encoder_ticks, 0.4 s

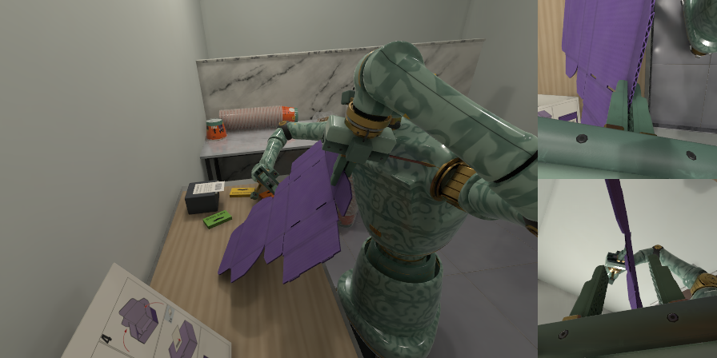R joints 95 70 -100 116 17 52 -23, 501 -141 138, 17 95 26, -56 31 -77, 48. L joints 142 47 -78 98 -101 127 -102, 485 186 315, 11 -31 -94, -85 46 -25, 3. Torso joints 145. Base. Camera 768 559 567, -30 -83 -47, -92 38 -6
3129,2841,912,3367,2240,2642,1788,48,3665,2588,1160,3167,902,3488,890,3,145,0,0,2048

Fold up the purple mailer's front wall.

3148,2736,933,3373,2346,2527,1756,37,3665,2589,1161,3166,903,3487,889,0,144,0,0,2048
